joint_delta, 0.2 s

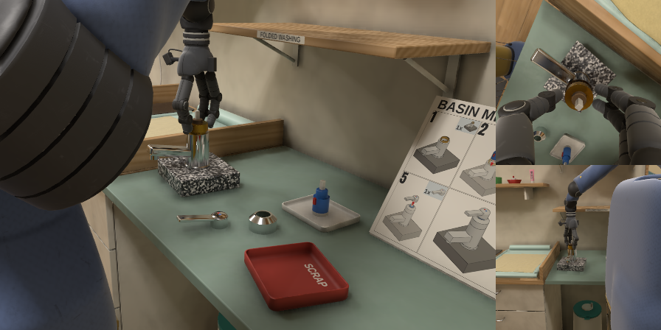R joints 138 -15 -128 97 -32 40 -172, 627 291 154, -1 0 -100, 94 34 -1, 54, tips 0 -39 177, 15 38 178, -15 37 178. Torso joints 642. Camera -50 -581 439, 66 67 -34, 72 -69 3

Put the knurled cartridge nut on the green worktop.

R487509516498470494595501t500500500i500500500m500499500
